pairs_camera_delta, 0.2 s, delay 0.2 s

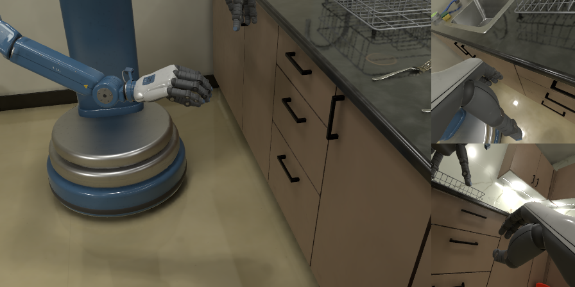R -45 -144 1458, 85 38 37, 52 -52 -68, 42, tips 21 35 177, 30 99 178, 6 98 178, -18 99 173, -39 103 155. L 94 -396 1562, 12 93 33, -36 35 -86, 136, tips 21 15 175, 30 -148 177, 6 -149 178, -18 -150 173, -40 -147 146. Camera 933, -1 -83 -55

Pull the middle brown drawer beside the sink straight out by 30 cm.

R: position x=+77 y=-4 z=+60 rotation rx=-10.6 ry=-9.1 rz=-7.3 grip=+1 thumb thumb_x=+0 thumb_y=-1 thumb_z=+0 index index_x=+0 index_y=+0 index_z=+0 middle middle_x=+0 middle_y=+0 middle_z=+0 ring ring_x=+0 ring_y=+0 ring_z=+0 little little_x=+0 little_y=+0 little_z=+0 | L: position x=+1 y=+2 z=-3 rotation rx=-0.1 ry=+0.0 rz=+0.0
